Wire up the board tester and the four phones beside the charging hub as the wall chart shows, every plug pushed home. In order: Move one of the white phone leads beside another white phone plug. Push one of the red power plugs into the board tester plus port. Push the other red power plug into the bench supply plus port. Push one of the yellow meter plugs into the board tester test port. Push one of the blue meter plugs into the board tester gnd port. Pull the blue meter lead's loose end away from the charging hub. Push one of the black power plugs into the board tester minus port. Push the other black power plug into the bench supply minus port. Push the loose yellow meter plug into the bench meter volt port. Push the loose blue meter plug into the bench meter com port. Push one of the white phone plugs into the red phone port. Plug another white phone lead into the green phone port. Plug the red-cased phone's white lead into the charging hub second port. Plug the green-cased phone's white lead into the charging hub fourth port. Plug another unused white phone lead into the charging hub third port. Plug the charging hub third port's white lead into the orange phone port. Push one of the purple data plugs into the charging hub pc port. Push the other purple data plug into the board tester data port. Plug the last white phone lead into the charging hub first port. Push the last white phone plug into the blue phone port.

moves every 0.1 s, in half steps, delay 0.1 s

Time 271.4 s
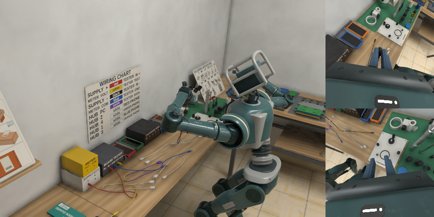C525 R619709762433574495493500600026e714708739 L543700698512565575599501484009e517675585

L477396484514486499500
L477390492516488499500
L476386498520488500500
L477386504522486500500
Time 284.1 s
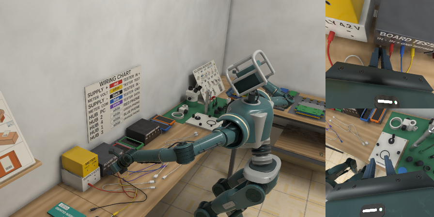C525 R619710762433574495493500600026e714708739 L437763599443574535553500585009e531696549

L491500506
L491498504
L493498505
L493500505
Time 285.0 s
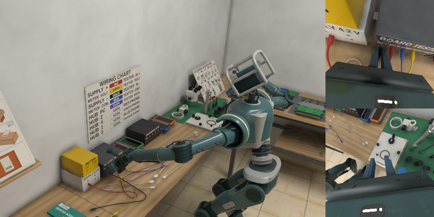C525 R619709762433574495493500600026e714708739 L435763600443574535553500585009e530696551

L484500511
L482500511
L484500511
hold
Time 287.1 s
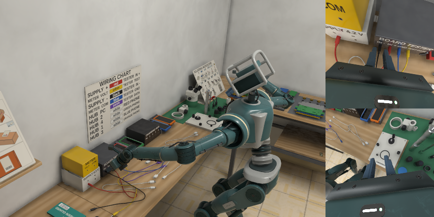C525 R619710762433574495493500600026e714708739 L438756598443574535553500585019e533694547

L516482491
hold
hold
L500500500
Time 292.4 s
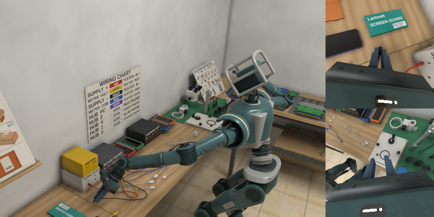C525 R619710762433574495493500600026e714708739 L432756542439574473460501592010e538694542

L513466577502562500500
L515484584502562500500
L517500588500562498500
L513514588500562498500
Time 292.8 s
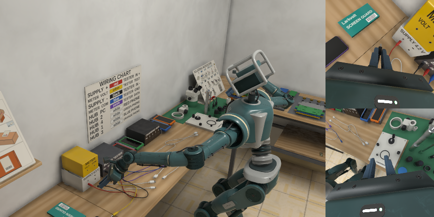C525 R619709762433574495493500600026e714708739 L435750557433574499498500600010e542694538

L506524580502562498500
Re500498500 L490534565502556500500e466498530
L476538553500548500500
L471538537500528500500
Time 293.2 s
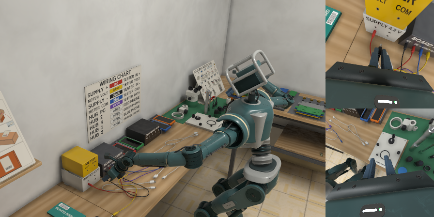C525 R619709762433574495493500600026e714708739 L435755574440575528541499591010e539695541

L473540526500510500500
L479526515
L486510510
L491502506
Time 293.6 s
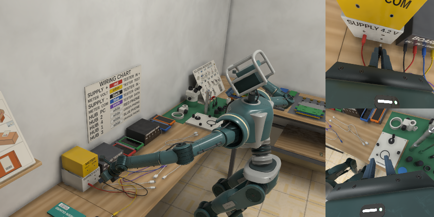C525 R619709762433574495493500600026e714708739 L429762580443575535553500585010e531697550

L495502503
L498502502
hold
hold
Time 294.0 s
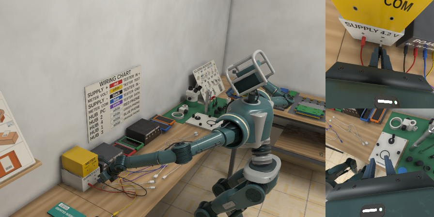C525 R619710762433574495493500600026e714708739 L428763581443575535552500585010e529698552

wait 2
L496500501
L491500504
L491500506
L491498506
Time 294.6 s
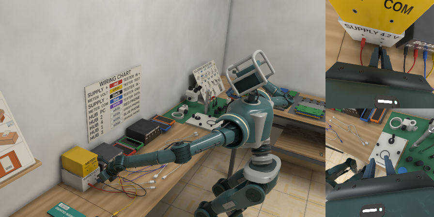C525 R619710762433574495493500600026e714708739 L427763582443575535552500585010e529698553

L491498506
L491500504
hold
hold
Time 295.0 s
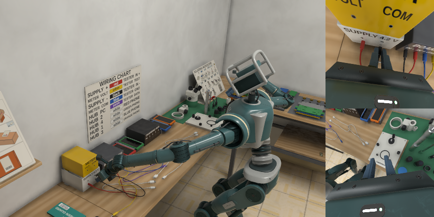C525 R619709762433574495493500600026e714708739 L426763582444575535552500585010e527698555

hold
L491500504
L486500508
L484500509
L484500511
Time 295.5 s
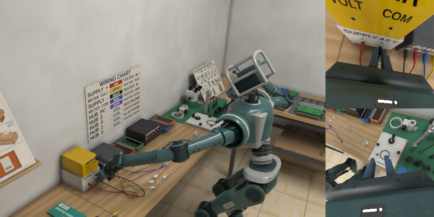C525 R619709762433574495493500600026e714708739 L425763583444575535553500585010e526699556

L484500509
hold
L488500508
L491500506
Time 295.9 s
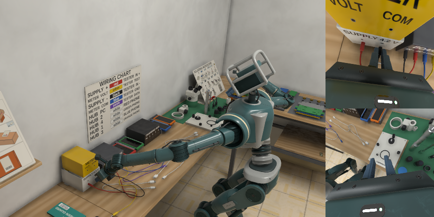C525 R619709762433574495493500600026e714708739 L425763583445576535553500585010e526699557

L495500505
L497500504
hold
hold
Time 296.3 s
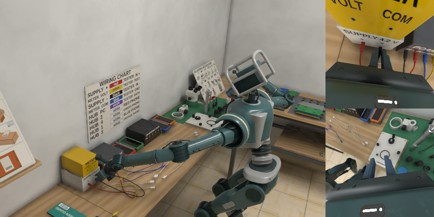C525 R619709762433574495493500600026e714708739 L425763583444575535552500585010e526699556

hold
L497498504498500498500
L498498502497500495500
L498498502494500491500
L498496502494500491500
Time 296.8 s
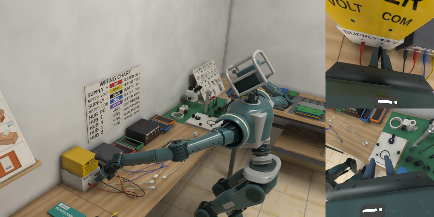C525 R619710762433574495493500600026e714708739 L425762583446577533552500585010e526698557

L493498505495500493500
L488498508
L484498509
L482498511
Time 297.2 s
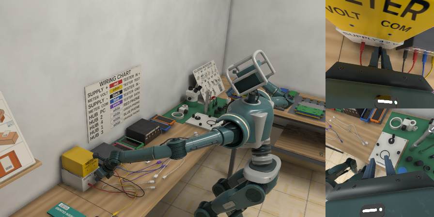C525 R619709762433574495493500600026e714708739 L425762583451582531553500585010e524698561

L482498511
hold
L486498508
L489498506
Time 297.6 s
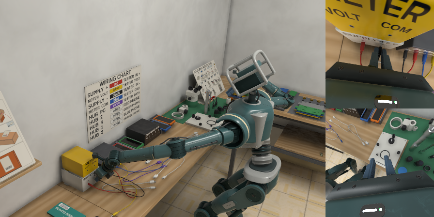C525 R619709762433574495493500600026e714708739 L425762583452582531553499585010e523698562

L493498505
L495498503
L495498503
L495498503
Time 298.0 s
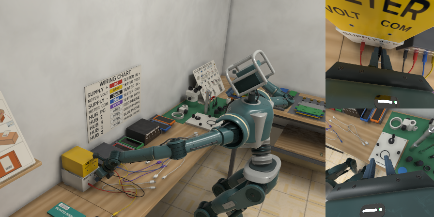C525 R619709762433574495493500600026e714708739 L425762583451581531553500585010e524698560

hold
hold
L497498504503500507500
L498500502506500511500
L498502502510500514500
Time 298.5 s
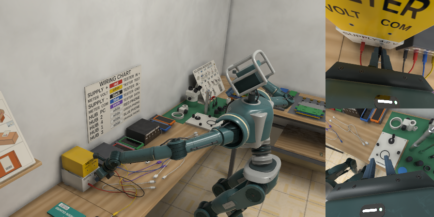C525 R619709762433574495493500600026e714708739 L425762583448580532553500585010e525698558

L500502502513500519500
L500504502513500519500
L497502504510500514500
L495500505505500507500
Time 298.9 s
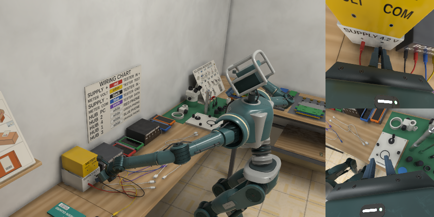C525 R619709762433574495493500600026e714708739 L425763583440571537553500585010e528700554

L490500508
L486500512
L481500513
hold
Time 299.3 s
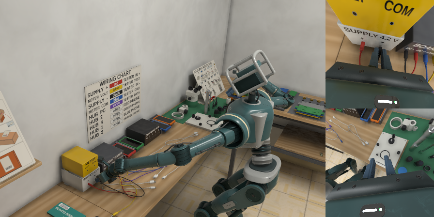C525 R619709762433574495493500600026e714708739 L424763583438569538553500585010e528701554

hold
L493500505
L497500504
L502500500
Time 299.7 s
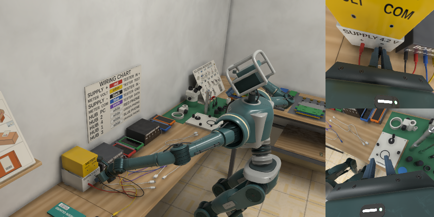C525 R619709762433574495493500600026e714708739 L424763583438569538553500585010e528701554

L504498499
hold
hold
hold
L504500499500500500510
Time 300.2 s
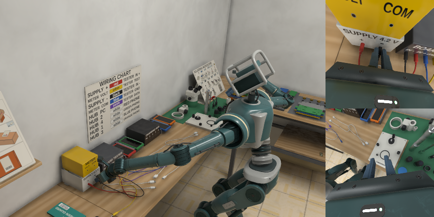C525 R619710762433574495493500600026e714708739 L424763583437568538552500585010e528701553

hold
hold
hold
L502494498
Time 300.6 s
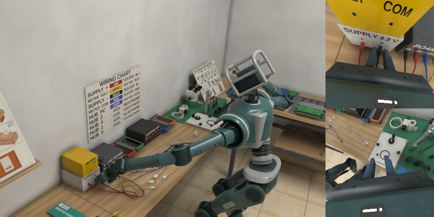C525 R619709762433574495493500600026e714708739 L424763583437568538552500585020e529701553

L507482497
L516470491498500498500
L528460481496500491500
L531462477494500489500
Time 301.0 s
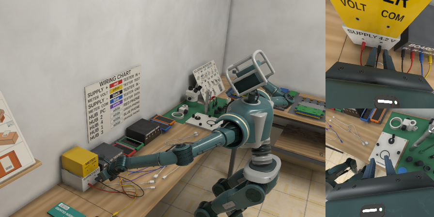C525 R619710762433574495493500600026e714708739 L428757581439570537552500585020e532697548

L528470481494500491500
L518484489495500493500
L507494495
hold
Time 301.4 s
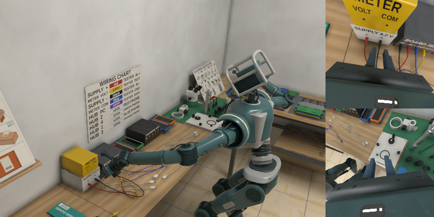C525 R619710762433574495493500600026e714708739 L432753578443574535552500585020e535695545

hold
hold
L503498494500494500500
L506498487498486500500
L515496474498470500500
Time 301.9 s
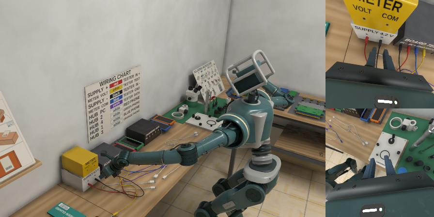C525 R619710762433574495493500600026e714708739 L432753578442574534551500586020e535695545

L521496463500456500500
L527492452500446500500
L530492448500442500500
L530494446500438502500
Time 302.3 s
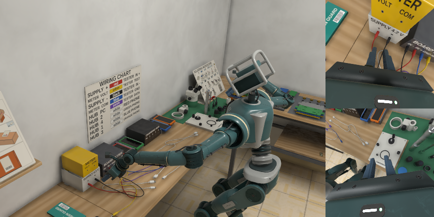C525 R619710762433574495493500600026e714708739 L437752570436575515524500597020e541694539

L532494445500436502500
L532494447500434502500
L532496449500436502500
L533500451500436500500
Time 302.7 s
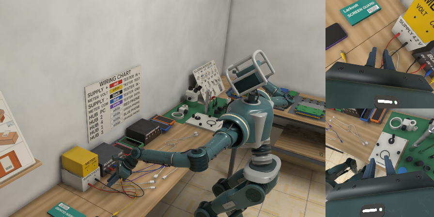C525 R619709762433574495493500600026e714708739 L444751559435574485478500597020e546695535

L533502453500436500500
L535504453498442500500
L537510452498454500500
L542522449500472500500
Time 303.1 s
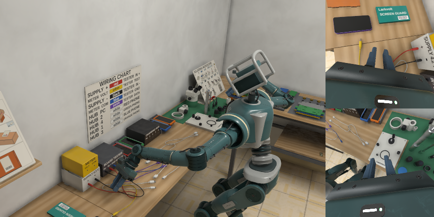C525 R619710762433574495493500600026e714708739 L452751549448574458437500577020e544695537

L544532445
L534530457e534510478
L519524475e521510487
L508514491e509506496
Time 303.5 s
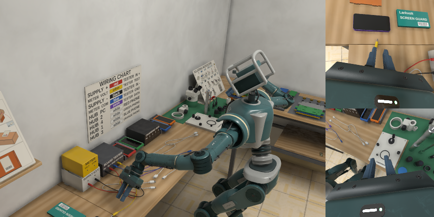C525 R619710762433574495493500600026e714708739 L460757538454574451427500569020e550696533

L503506496e504502499
L500502498e502500502
Le500500502
L500500500
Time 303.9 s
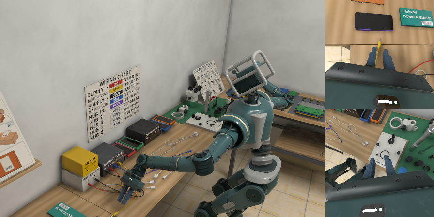C525 R619709762433574495493500600026e714709740 L461759537454574452428500569020e551697532

hold
hold
L495508495
L488516488
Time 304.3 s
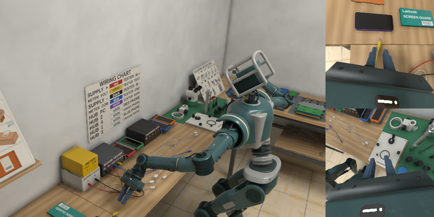C525 R619710762433574495493500600026e714709740 L461759537454574452428500569020e551697532

L482528478500498500500
L476536473
L480536478
L488530486
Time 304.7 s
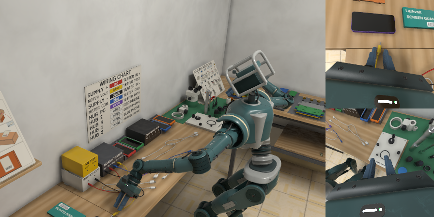C525 R619710762433574495493500600026e714709740 L457766532454574451427500568020e548697534

L493524493
L495520495
L496512497
hold
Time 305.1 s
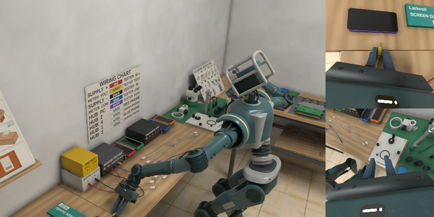C525 R619710762433574495493500600026e714709740 L456770530454574451427500568019e545697536

hold
L500506498500498498481
hold
hold
L503506492498500500500
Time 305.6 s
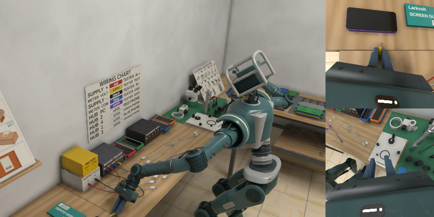C525 R619710762433574495493500600026e714709740 L455770531454574451427499568010e544697537

L503506494
hold
hold
L507494497
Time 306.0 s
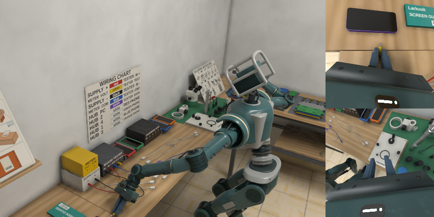C525 R619710762433574495493500600026e714709740 L455770531453574451427499568010e544697536

L508480501
L508456510
L509438518500504500500
L501430518500520500500
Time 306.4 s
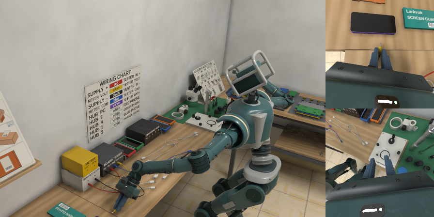C525 R619710762433574495493500600026e714709740 L457764532454574451427500568010e547697535

L488430520500538500500
L479430527500550498500
L472430534500556498500
L466440543500560500500
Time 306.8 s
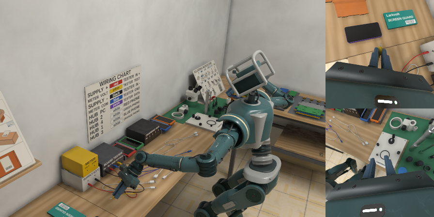C525 R619709762433574495493500600026e714709740 L454748537442575466450500587010e554697530

L463452550502560500500
L459462558500560500500
L457468561500560500500
L457476561500560500500
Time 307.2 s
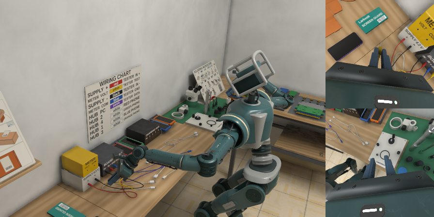C525 R619709762433574495493500600026e714709740 L446738548433574495493500600010e555697530

L459488558500560500500
L456506555500560498500
L450522554500558498500
Re500498500 L451526544500544500500e438488554
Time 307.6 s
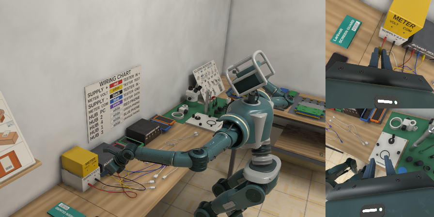C525 R619709762433574495493500600026e714709740 L436737560438575524536500593010e545695536

L458524533500528502500e448490554
L463514526500514502500
L465512526
L472508519
